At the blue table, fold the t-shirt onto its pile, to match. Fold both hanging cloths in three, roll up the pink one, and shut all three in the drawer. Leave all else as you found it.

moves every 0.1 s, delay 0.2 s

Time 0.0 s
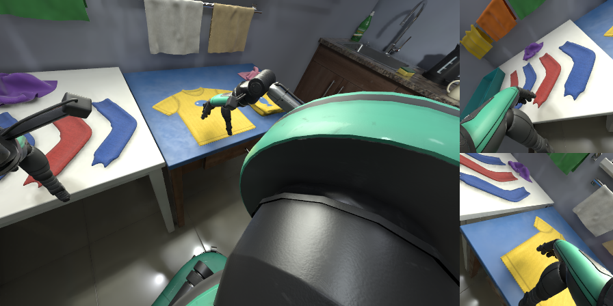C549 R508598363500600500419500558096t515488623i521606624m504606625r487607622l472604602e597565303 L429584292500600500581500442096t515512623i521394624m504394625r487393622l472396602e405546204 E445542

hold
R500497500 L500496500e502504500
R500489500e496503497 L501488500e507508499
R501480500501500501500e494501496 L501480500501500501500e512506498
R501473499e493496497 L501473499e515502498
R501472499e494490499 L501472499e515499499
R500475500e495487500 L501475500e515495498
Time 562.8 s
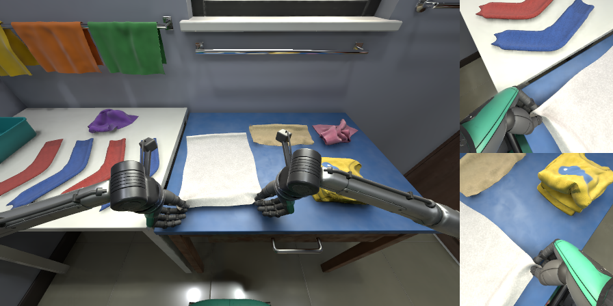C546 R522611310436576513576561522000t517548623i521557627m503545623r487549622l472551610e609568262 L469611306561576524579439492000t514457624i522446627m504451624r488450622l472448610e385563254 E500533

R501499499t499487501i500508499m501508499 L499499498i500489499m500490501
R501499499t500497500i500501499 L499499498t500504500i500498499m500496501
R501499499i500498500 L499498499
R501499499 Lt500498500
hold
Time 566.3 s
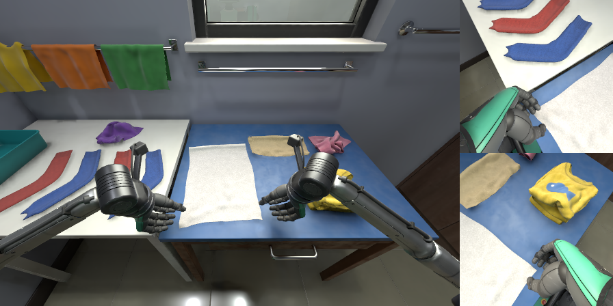C543 R529612313436576513576561521028t515525624i521568625m504569625r488569622l472571609e605586251 L464611308561576524579439491028t515475624i521431625m504431625r487432622l472429610e388577245 E500533

R500499500500496498500 L500499500499503501500
R500499501500490495500 L500499502499509504500
R500499502500486493500 L501499502498514507500
R499499501500484492500 L501499502499516508500
R499499501500484492500 L501499502499517508500
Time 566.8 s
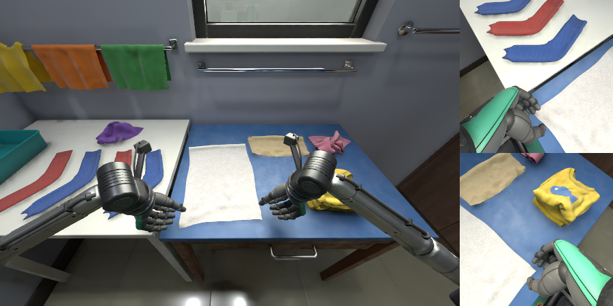C543 R529611313438578508577558528028t515525624i521568625m504569625r488569622l472571609e604585253 L464611308560578519580442486028t515475624i521431625m504431625r487432622l472429610e388577247 E500533

R499499501501484492500 L500499502499516508500
R499499501501484492500 L501500502499516508500
R499500500501484493500 L501500502500515508500
R499500500501485493500 L501500501501515507500
R499500500502485493500 L501500501501515507500
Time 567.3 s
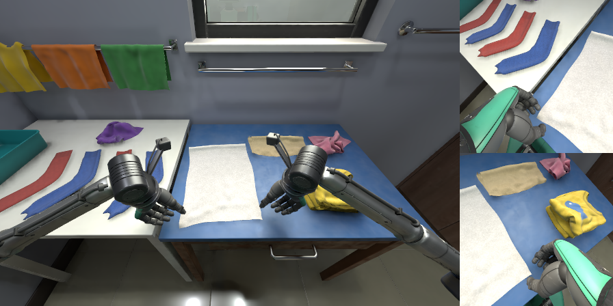C543 R530612313450586493573546550028t515525624i521568625m504569625r488569622l472571609e603583258 L464611308551586501580453463028t515475624i521431625m504431625r487432622l472429610e390576252 E500533

R498500500503485493500 L502499501501515507500
R498500500503485494500 L502500501501515507500
R499500499503485494500 L502500500502514507500
R499500499503486494500 L502501500502514507500
R499500499504486494500 L502500500502514506500
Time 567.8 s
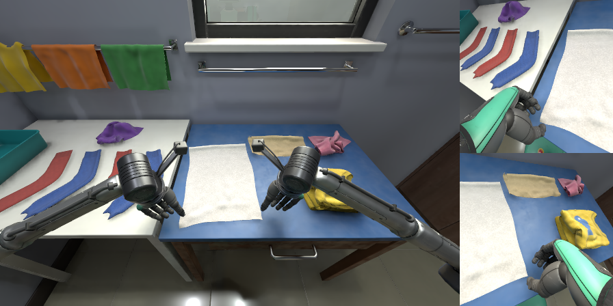C543 R529612313464592484562536570028t515525624i521568625m504569625r488569622l472571609e603580261 L464611308538592491573464442028t515475624i521431625m504431625r487432622l472429610e392575256 E500533

R498501499504486494500 L502501500502514506500
R498501500504487494500 L502501500503514506500
R497501499504487495500 L503501500503513506500
R497501499504487496500 L502502499503513505500
R497502498504487496500 L503502498504513505500
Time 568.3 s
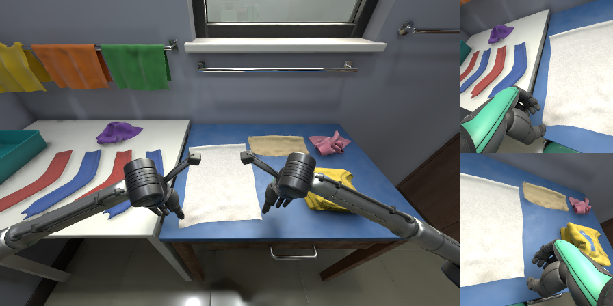C543 R529613313477596483548526584028t515525624i521568625m504569625r488569622l472571609e604578263 L464612308526596487562473426028t515475624i521431625m504431625r487432622l472429610e392574258 E500533

R496502498505487496500e503494501 L503502499504513505500
R495503498505487495500 L504503499504513505500
R495503499505487496500 L504504498504513505500
R495503498505487497500 L504504498504513504500
R495503498505488497500 L504503498504512504500e496495499
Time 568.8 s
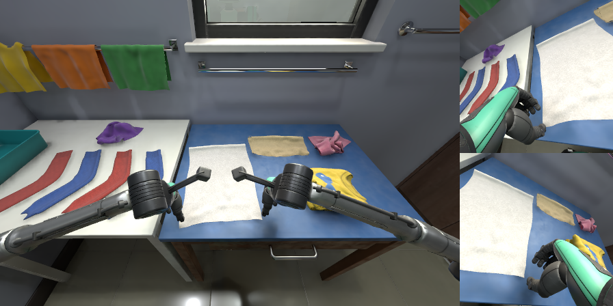C543 R528614312490599487527515595028t515525624i521568625m504569625r488569622l472571609e605576263 L466614308513599489543484411028t515475624i521431625m504431625r487432622l472429610e392573258 E500533

R495503497505488497500 L504504498504512504500
R494504498505488497500 L504504497505512503500
R495504498505488497500 L504505497505512503500
R494504498505488498500 L505505497505512503500
R494504498505488498500 L505505497504512503500
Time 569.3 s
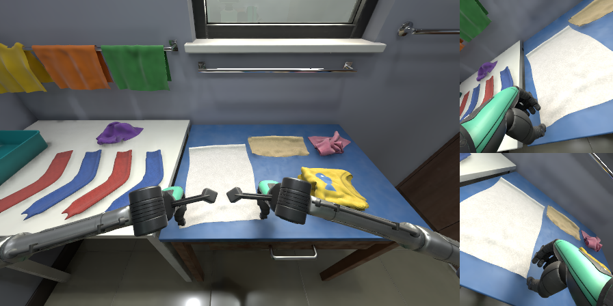C543 R525617312497600494506506600028t515525624i521568625m504569625r488569622l472571609e606576262 L467616307504600495523494403028t515475624i521431625m504431625r487432622l472429610e391572257 E500533

R495503498504491499500 L504504498503509502500
hold
L500500500501501500500
R500500500500500500500
hold
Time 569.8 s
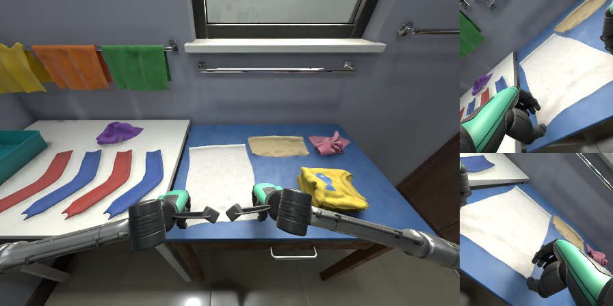C543 R523618311500600500491500600028t515525624i521568625m504569625r488569622l472571609e608575261 L469618307500600500509500400028t515475624i521431625m504431625r487432622l472429610e389572256 E500533

R500501500 L500501500
R499506500 L499506500
R498511500 L498511499
R497513500 L498513499
R498511500 L499511500
R499509500 L499509500
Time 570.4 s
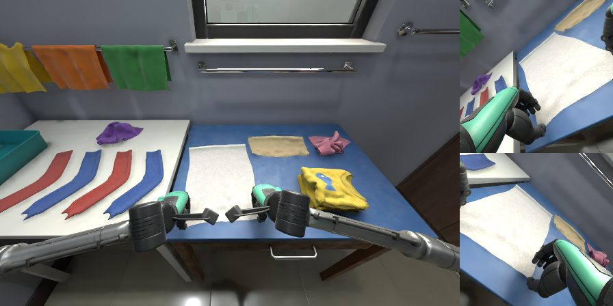C543 R523620311500600500491500600028t515525624i521568625m504569625r488569622l472571609e607576261 L468620307500600500509500400028t515475624i521431625m504431625r487432622l472429610e389572255 E500533

R500508500 L500508500
R500507500 L500507500
R500506500 L500506500
R500504500 L500504500
R500503500 L500503500
